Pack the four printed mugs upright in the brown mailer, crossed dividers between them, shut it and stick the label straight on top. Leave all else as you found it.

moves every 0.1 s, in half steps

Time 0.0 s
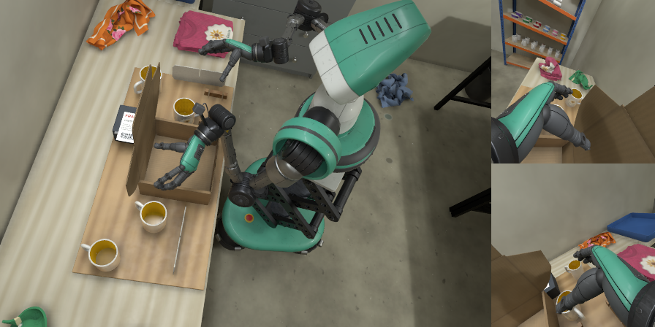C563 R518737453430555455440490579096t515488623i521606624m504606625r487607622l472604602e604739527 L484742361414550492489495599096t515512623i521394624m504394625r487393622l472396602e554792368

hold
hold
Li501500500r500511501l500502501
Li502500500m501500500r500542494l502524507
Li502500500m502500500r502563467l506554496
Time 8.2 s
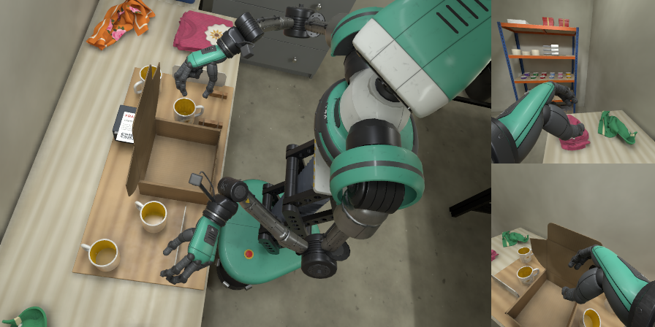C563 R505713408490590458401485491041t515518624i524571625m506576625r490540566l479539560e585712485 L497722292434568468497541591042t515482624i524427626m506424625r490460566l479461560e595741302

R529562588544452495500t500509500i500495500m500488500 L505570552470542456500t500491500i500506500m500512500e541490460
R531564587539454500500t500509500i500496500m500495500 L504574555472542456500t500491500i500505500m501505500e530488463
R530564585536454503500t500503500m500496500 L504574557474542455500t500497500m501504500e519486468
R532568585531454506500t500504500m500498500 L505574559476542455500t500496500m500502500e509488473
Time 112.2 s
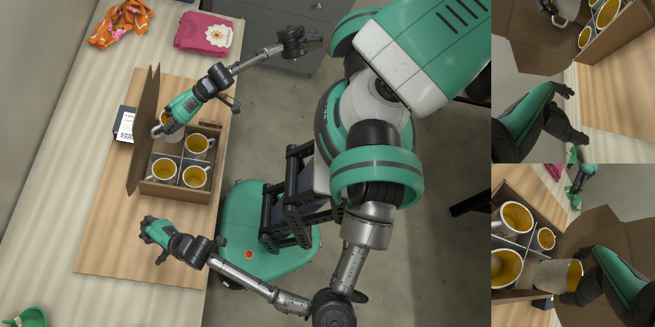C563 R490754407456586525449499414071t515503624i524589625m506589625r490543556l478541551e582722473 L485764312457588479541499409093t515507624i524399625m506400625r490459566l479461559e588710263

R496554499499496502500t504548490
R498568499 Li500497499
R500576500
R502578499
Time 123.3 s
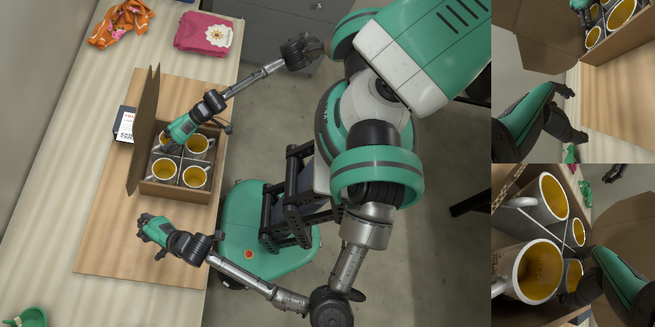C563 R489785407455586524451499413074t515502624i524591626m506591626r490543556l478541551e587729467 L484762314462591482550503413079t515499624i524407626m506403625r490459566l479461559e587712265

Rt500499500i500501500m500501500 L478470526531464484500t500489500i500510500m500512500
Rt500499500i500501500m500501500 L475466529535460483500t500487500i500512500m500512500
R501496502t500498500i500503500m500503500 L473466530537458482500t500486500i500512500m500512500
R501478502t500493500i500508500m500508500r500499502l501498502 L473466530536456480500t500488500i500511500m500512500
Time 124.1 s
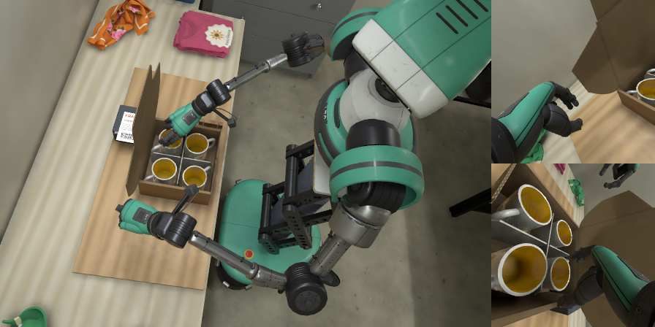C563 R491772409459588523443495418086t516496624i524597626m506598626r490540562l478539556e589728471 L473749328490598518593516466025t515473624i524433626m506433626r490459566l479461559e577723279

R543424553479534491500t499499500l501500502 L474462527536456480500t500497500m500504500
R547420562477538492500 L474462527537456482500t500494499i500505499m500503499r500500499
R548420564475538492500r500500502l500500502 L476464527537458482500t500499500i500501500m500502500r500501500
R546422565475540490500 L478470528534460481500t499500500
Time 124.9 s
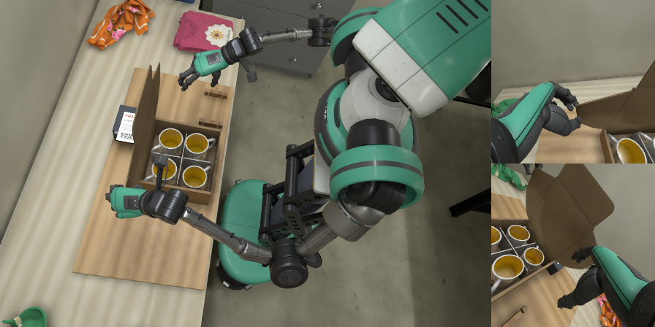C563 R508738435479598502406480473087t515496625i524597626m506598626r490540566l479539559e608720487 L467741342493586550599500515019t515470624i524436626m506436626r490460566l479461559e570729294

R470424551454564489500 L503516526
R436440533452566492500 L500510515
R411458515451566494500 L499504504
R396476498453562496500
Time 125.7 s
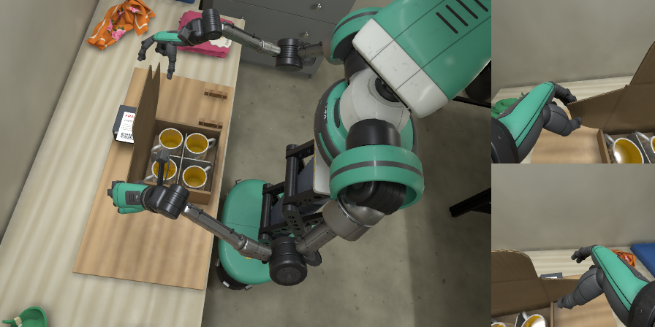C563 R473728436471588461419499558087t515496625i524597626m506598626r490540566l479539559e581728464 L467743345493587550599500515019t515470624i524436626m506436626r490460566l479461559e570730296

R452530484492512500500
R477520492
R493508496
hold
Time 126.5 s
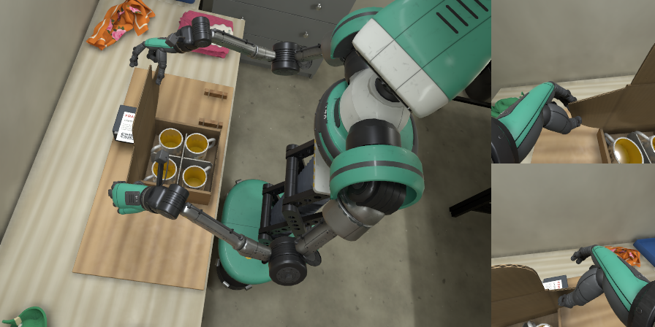C563 R468732434470587460420500560076t515501625i524591626m506593626r490540566l479539559e577728459 L467743344493587549599499515013t515468625i524441626m506439626r490460566l479461559e569730296

R505498495t500511500i500489500m500489500 L502500499t500494500i500506500m500506500
R505500497t500510500i500489500m500488500 L515500500500490500500t500494500i500506500m500506500
R505500497500498500500t500499500i500501500m500500499 L532500502500478500500t500495500i500507500m500506500
R505498497t500503500i499501500m500501499r500500499l500500499 L550500508500464500500t500494499m500500499
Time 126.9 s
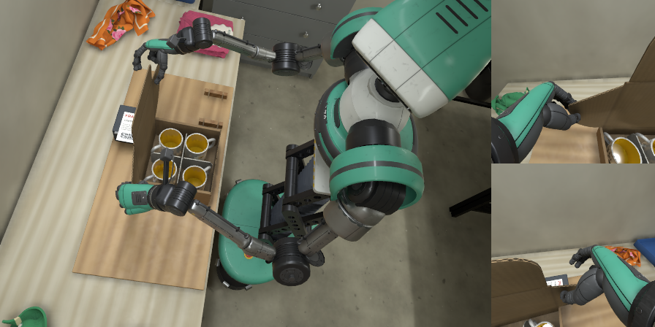C563 R469732433470587460420500559061t515507625i524583626m506584625r490540566l479539559e578728459 L471743344488587548597499525001t515462625i524447626m506445627r490460566l479461559e573732296

R508498498t501509500i499499500m500499499r500500497l501500497 L562500515500456500500i499503498m500503498
R507500496t502516499i499494499m500494499 L567500526500450500500t501490496i498506497m500507496r500499498l500500498
R505500497r500500497l501501497 L565500537499446498500t502486494i497510496m499510496r500500497
R504498499t501517497i500490499m500490499r500500497l501501497 L558500549499446498500t502485494i497512496m499509496r500500497l501500497
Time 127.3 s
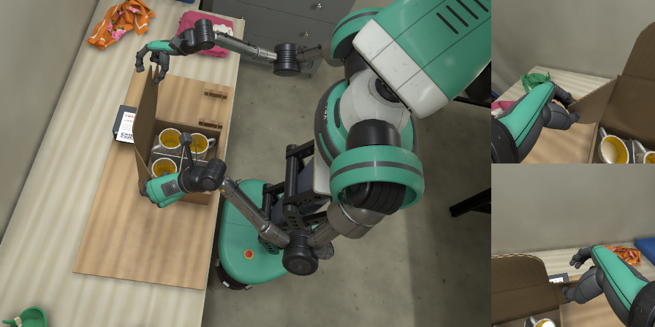C563 R471732432471587460419500559046t515517624i523578625m506579624r490540562l479540556e579729459 L483743349471587540581499559000t516459624i524446626m506446625r490460564l479461558e583738304

R506498500t501515497i500490499m500490499r500500497 L552500557500446500500t501485494i497512495r500500497
R514502505t501514497i500491499m500491499r500500497l500500498 L543500561500448500500m500506497r500500497l501499498e490508565
R519508510t500493501i501505501m500504502r500500505l500499504 L531500564499452498500t500485494i497513494r500500497l500500498e463496549
R525512518t500489502l500499505 L519498557499460498500i497513495m500504498r500500497l500500498e455488541
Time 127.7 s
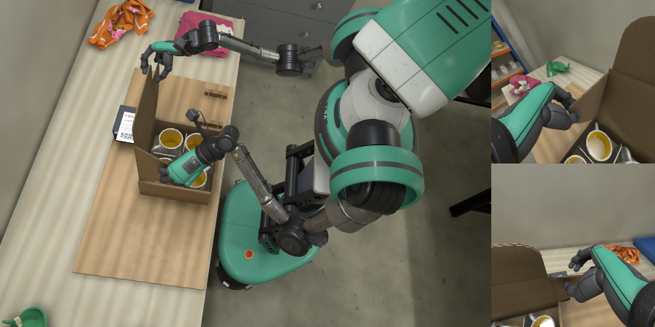C563 R474733432470587460420500559036t515523624i523573625m506573625r491540563l479539556e581730460 L490743360459587527554500584000t517460624i524445626m506448624r490460561l479460555e581741317

R531516523r499501504 L511498549500468500500e464490545
R530516521t500497500m500502500r500500502 L507498535500480500500i498513496m500503499r500499497l500499498
R527514518r500500501l500500501 L504498524500490500500
R535510514495490503500t500501500e542506526 L503500512500496500500
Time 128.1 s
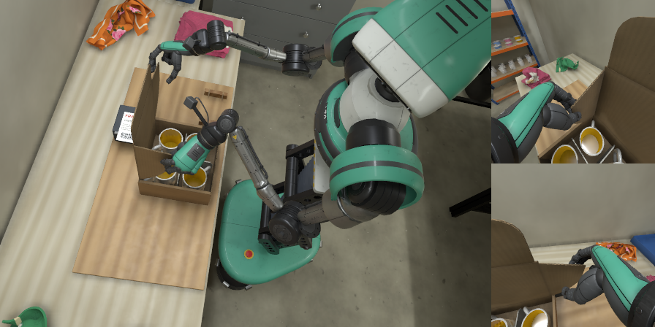C563 R480736437470586460419500559046t515516624i524577625m506577625r490540566l479539559e588732463 L491743366455587521541500591000t519460624i525444627m506450624r490459558l478460552e576739324

R547508506489480507500e561506536 L503500505t496484493i496514494m499501499r500499499l500499499
R560510499484470510500 L505502505500502500500
R564512494480464511500m500498500 L506502507501502502500m500499500r500499499l500499499
R565516487478460510500 L510502506499502504500
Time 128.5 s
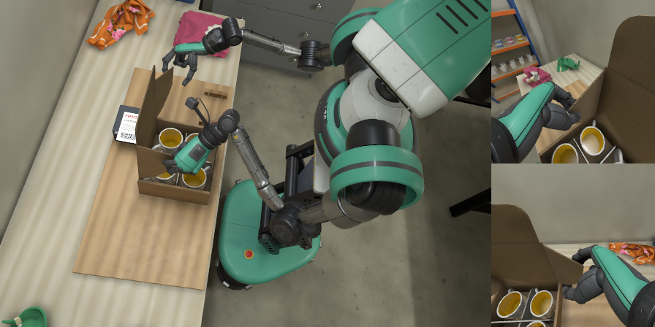C563 R492738436475579444408499539047t515517625i524580626m507578625r490540566l479539559e602733470 L492744366454586520540500592000t517461624i524444626m506449624r490458557l478458551e577740324

R560520478475458509500 L511504503500504506500
R557524466475456509500i499496500m500498500 L515506502500504508500m500501500r499499499
R553528459475458509500i499494500m499500500 L521510501501502510500
R549532456475462509500m500501500 L527514499500502515500
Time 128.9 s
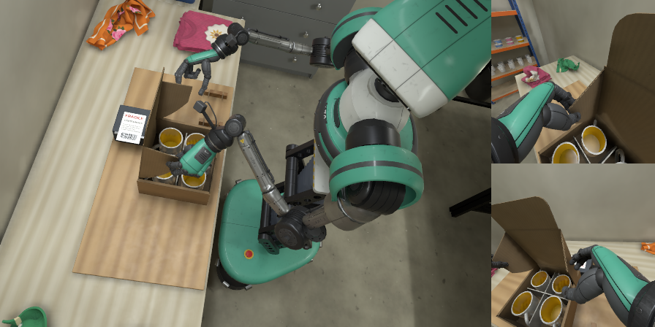C563 R504743428490566426401497511046t515516625i523580626m506576625r490540566l479539559e614732475 L495746365448583520540503591000t517461624i524444626m506449624r490458556l478458551e581741321

R544536453477464508500i500493500m500501500 L533522500499502519500
R541542460483472506500i500494499 L541532500500502523500
R541546469489482507500 L548542500501502527500
R544552480494492510500 L549552499500500531500t496484494m500500501r500499500
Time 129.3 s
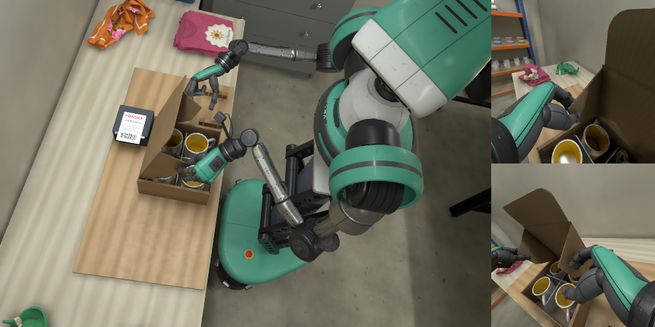C563 R513752421500558418401491495043t515516625i523573625m506577625r490540566l479539559e620733472 L502753364434573520539510592000t517460624i524444627m506449625r490458556l478458551e591743314

R545556490499498511500i500501500 L548560500498500532500
R540556496499500511500 L544562501498502532500
R530554496499500511500i501502501 L536560503499502527500
R520542499500500508500i501503501 L526548504501502520500
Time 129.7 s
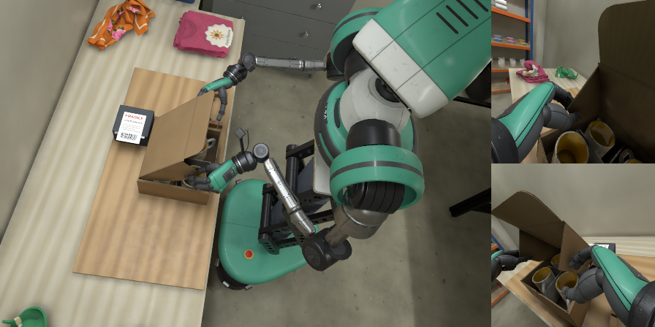C563 R520763419495557418401484495043t515517625i523573625m506577625r490540566l479539559e629735466 L509764364420557518534519592000t517460624i524443627m506448626r490457556l478458551e600742307

R512528499i501504501 L518534504499502513500
R504514501501500502500i501504500 L511518503500502506500
Ri501505500 L507508504
hold
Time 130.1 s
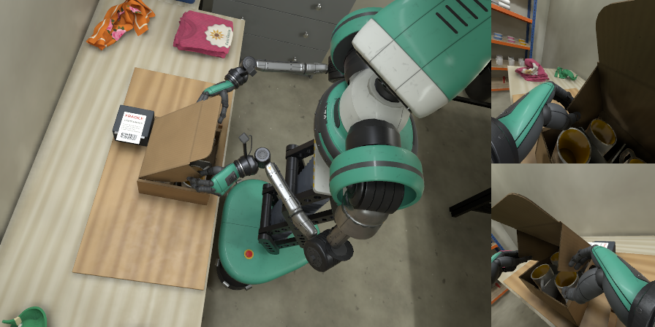C563 R521766420494557418402482495044t515517625i524575625m506577625r490540566l479539559e631736464 L510767364417552518533520592000t517460624i524443627m506448626r490457556l478458551e602742307

Ri501504501 Lt495485494m500501499
R501496502i500504501
R503486520 L505504503
R502470539i500503500 L505508503498502501500
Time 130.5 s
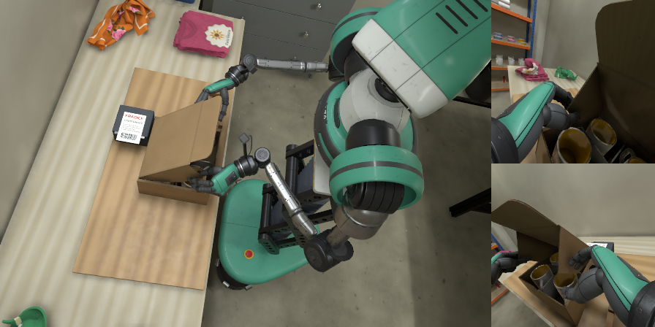C563 R521764422494557418402482495046t515517625i524578626m506577625r490540566l479539559e631735465 L511767364417552519533520592000t517460624i524443627m506448625r490457556l478458551e602742307

R492440541501500498500 L507512502499502504500
R479414532505500495500i500500499 L507514504500502508500
R465400515507502494500i500498500 L509520504500502508500
R460398498505502495500i500498500 L509522504501502510500
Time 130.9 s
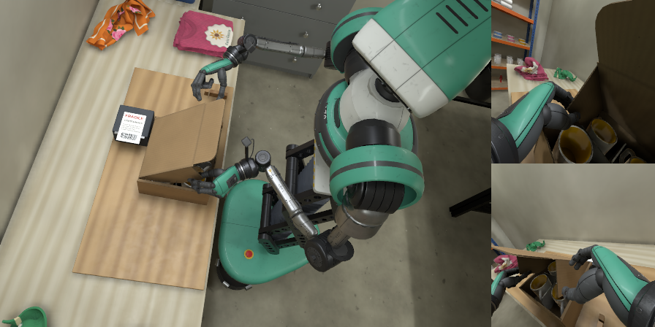C563 R516746428495560420401486495046t515517625i524578625m506577625r490540566l479539559e627731474 L511770364413546519532522592000t517460624i524443627m506448625r490457556l478458551e602742306

R466408465505504495500 L507520502500502508500
R479418437505504495500i500499500e452498506 L507514502500502506500
R509428423505504495500 Lt494486494i497516494m500499500
R535440427503504497500
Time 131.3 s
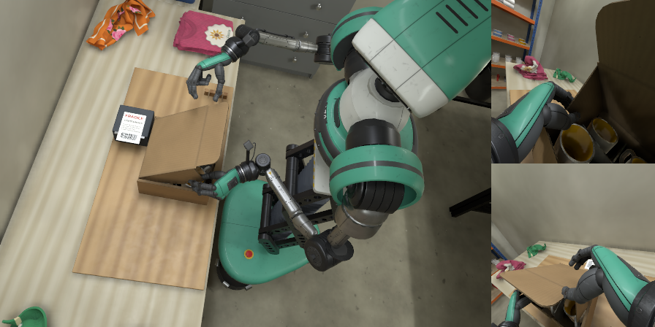C563 R514730415496563423401490497045t515517625i524577626m506577625r490540566l479539559e617730477 L512772363411542519530523593000t517460624i525443627m506448625r490457556l478458551e602742307

R546478447501502502500 L503502505t495486494i497515494m499506496
R546512469498500507500
R542536487492498519500 Lm500504498
R534546495491496529500
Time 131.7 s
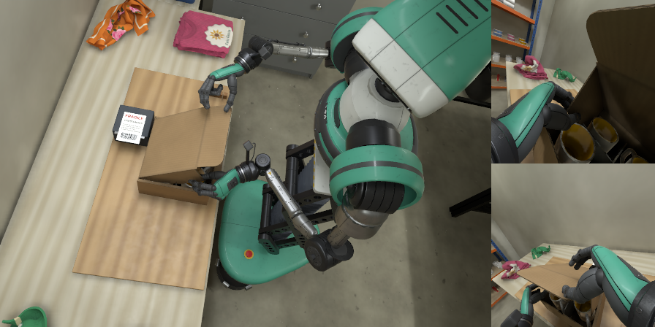C563 R523732409490561421402480497043t516519624i524577626m506577625r490540566l479539559e627730475 L512773363412543519531522593000t516462625i525445626m506451623r490457556l478458551e602742307

R515554500491496536500 Lt494483493m501500500
R495556503489496536500t497496500
R479552507489498538500t495496500
R470544512489500538500t493496500
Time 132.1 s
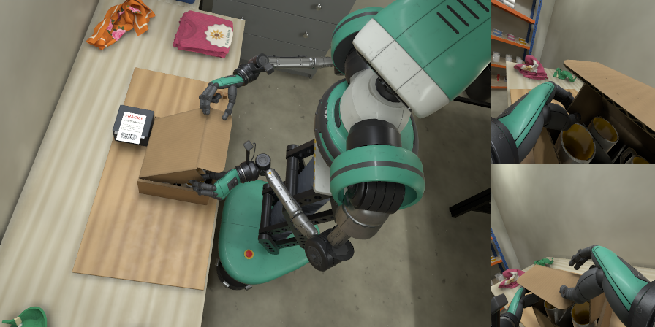C563 R521742409478550416410456497047t520515624i524577626m506577625r490540566l479539559e635732470 L512772363412543519530522593000t516462625i525444626m507451623r490457556l478458551e602742307

R472538511491500537500t492498500
R476530510492498533500t491501500
R483518506495500522500t490503500
Rt490504499
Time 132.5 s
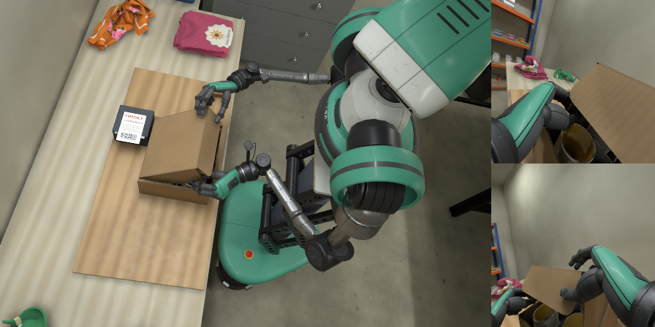C563 R517746409471541414420440499048t516513625i524577626m506577625r490540566l479539559e633739456 L512772363411542519530522593000t516462625i526444626m507451623r490457556l478458551e602742307

Rt491504499
Rt493504499
Rt493504499
Rt494504499 Li495514494m499500500
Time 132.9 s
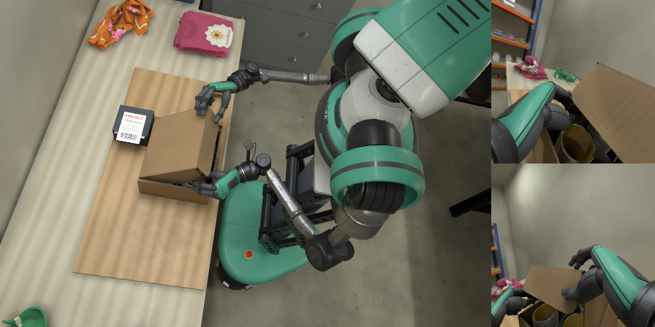C563 R517746409470541414420440499047t514515625i524577626m506577625r490540566l479539559e633739456 L512772363411542519530522593000t517462625i525444626m507451623r490457556l478458551e602742307

Rt494505499
hold
Rt495505499
R496502507 Lt497491497i499509497
R494504510501498502500t495505499 Lt500499500i500501500
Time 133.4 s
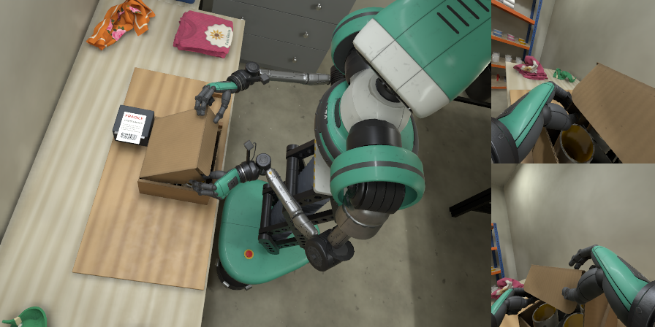C563 R517746409470541414420440499046t514516624i524577626m506577625r490540566l479539559e633739456 L512772363411542519531523593000t516461624i523444626m506450623r490457556l478458551e602742307

R492506510 Lt500501500i500499500m500499500
Rt495504499 Lt500501500i500499500m500498500
R493502506 L509502502t499502500i500499500m500497500
Rt495503499 L529502499t499503500i499499499m500497500
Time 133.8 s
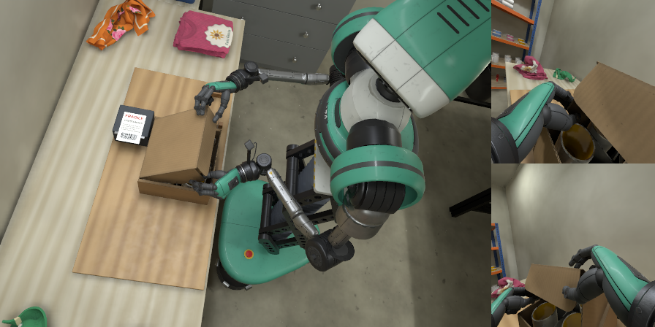C563 R517747410471541414420440498044t515518624i524577626m506577625r490540566l479539559e632739456 L513772364412543519531523592004t516463625i524440627m506447624r490457556l478458551e603742307

R495502505 L549500491t499508500i499493499m500491501r500501502l500501501
R497504505501502502500t496502499 L562500484t499512500i500488498m500486502r500500504l501502505
R501510504501502504500 L553498465i500489497m500487501r500501504l500501503
R503516503502504506500t496500500 L524496440r501503504l501502504
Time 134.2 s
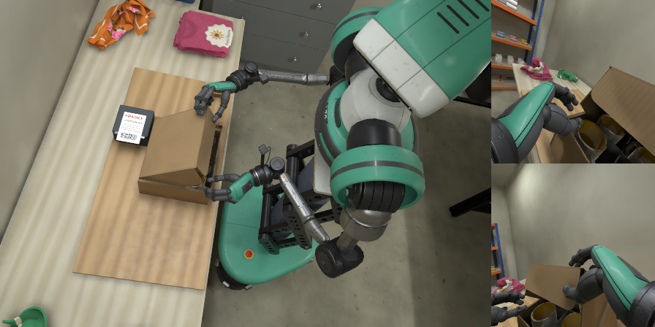C563 R517747410470541414421439498042t515520623i524577626m506577625r490540566l479539559e632739455 L524772360412543520532523592027t515474625i523429625m506434625r490458560l478460555e610740301

R507524502500506508500 L497494426i501500500r500503504l501502503
R511532503501508510500t495498501 L489496435i501503502l501501503e496478445
R515538502501508512500t495498500 L493496456r500500502
R517542502502508514500t495498500e517502471 Lr500500502l500500501
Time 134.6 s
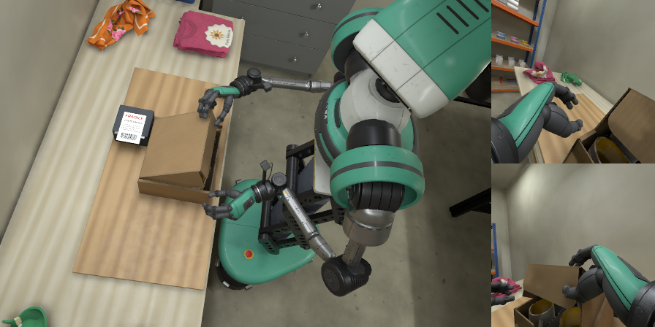C563 R520753410464539415425434501043t515519624i524577626m506577625r490540566l479539559e636740448 L524771347412543520532523592030t515476625i524430626m506431625r490460564l479461558e610736289

R513536503501508512500t495498500e512498484 Ll500500501
R505522503 L499500502
Lr500499501l500499501
hold
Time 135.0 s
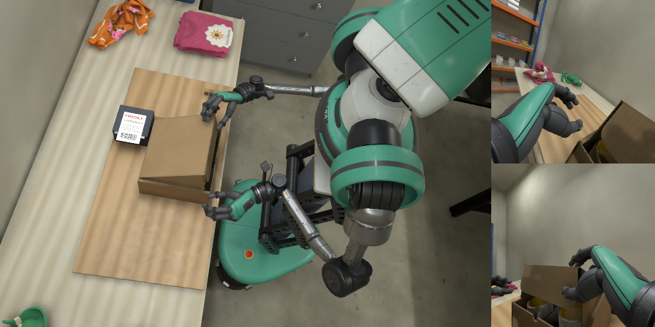C563 R522757410459537417429430503045t514517625i524577626m506577625r490540566l479539559e638740446 L524771347412543519531523592030t515476625i524430626m506431625r490460566l478461559e610735289

Rt496499499
hold
L498498499
R498508501501502502500 L491488482
R500514500501504504500e501500502 L483476459498498499500
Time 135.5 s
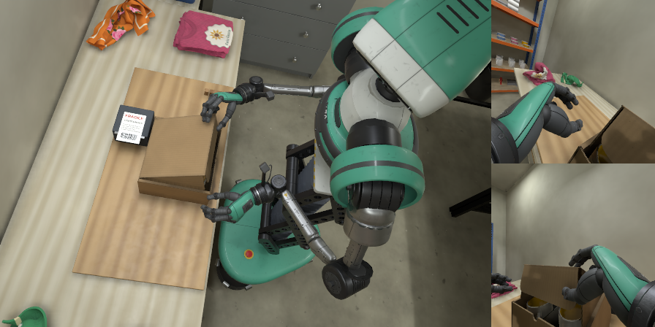C563 R522758410459537417429430504046t514516624i524577626m506577625r490540566l479539559e638740445 L523769344412543519531523592030t515476625i524430626m506431625r490460566l478461560e610735288

R504522499502506508500t497501500e503498503 L463466439497496497500
R508528498503506510500e503500497 L444458430495496495500
R510536499503508512500e503500489 L437452424
R510540499501508512500e501502489 L438452419
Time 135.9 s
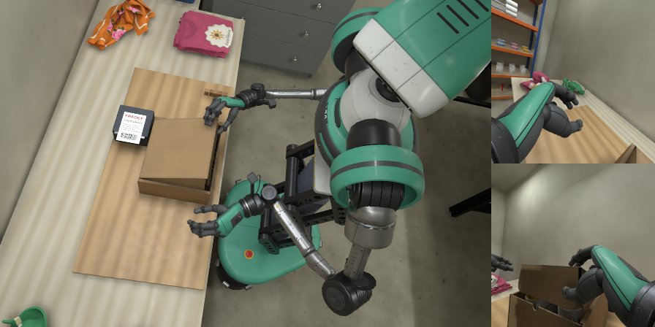C563 R524764410452536420434425506045t514517624i524577626m506577625r490540566l479539559e640740445 L512760329413546516530525592030t515476625i524430626m506431625r490460566l478461560e607728278

R510538499501508512500e499502490 L443456416502500501500
R511534501501506510500e498504486 L449460416505502505500
R516524500502504506500e507500488 L459468428
R524516498e514496492 L469478444502502501500e496460468
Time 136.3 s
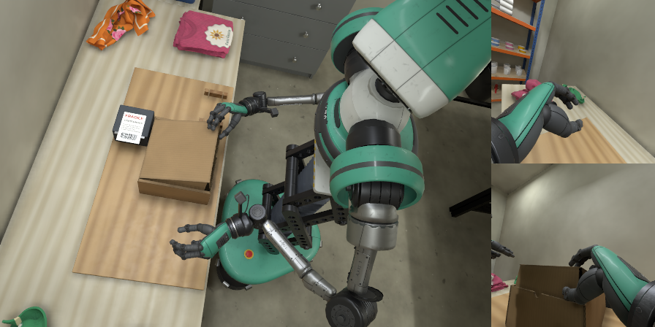C563 R528770409448534422439421507046t513517624i524577626m506580626r490540566l479539559e640740442 L501753312412543519531523592030t515476625i524430626m506431625r490460566l478461560e603716266

R522518498t498501500m500498499 L484488469e502480485
R518528499t502500500
R511538501t503500500m500495499
R504546501m500494499
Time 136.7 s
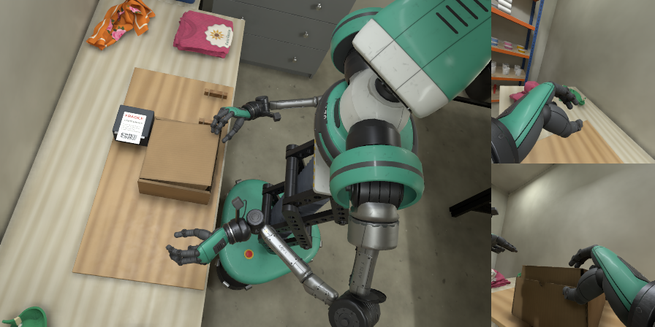C563 R531776409448533422439421507046t514517624i524577626m507579626r490540566l479539559e641740441 L500752310412543519531523592030t515476625i524430626m506431625r490460566l478461560e603714264

R500546500
R498540501m500495499
R499530502
R499516502
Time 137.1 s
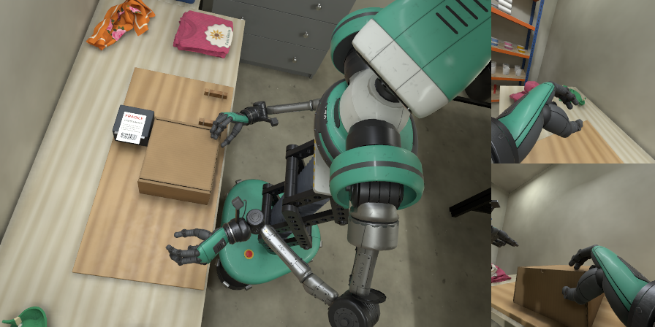C563 R531783409448533421439421507044t515517624i524577626m507576625r490540566l479539559e636741439 L500752310412543519531523592030t515476625i524430626m506431625r490460566l478461560e603714264

R504488501m499497500
R511460501e532488510
R516442523501502498500m499500500e549480522
R519434551503506497500m500503500e554474533
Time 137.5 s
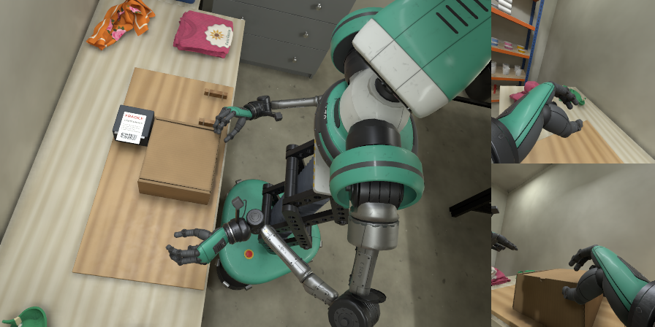C563 R533775412447535423438422507043t515517624i524577626m506574625r490540566l479539559e642739441 L500752310412543519531523592030t515476625i524430626m506431625r490460566l478461560e603714264

R508430570503504497500e543478536
R492426579501500498500e519484541
R478426582e499488550
R473430579496496501500e487490555
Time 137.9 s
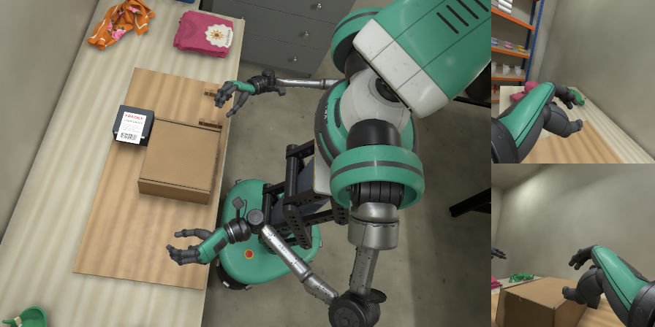C563 R531760429447537423437423506045t515517624i524577626m506577625r490540566l479539559e647735451 L500752310412543519531523592030t515476625i524430626m506431625r490460566l478461560e603714264

R482444567495496503500e485494545
R493460553495498505500e491494529
R500478531e497496513
R501490512e499498502
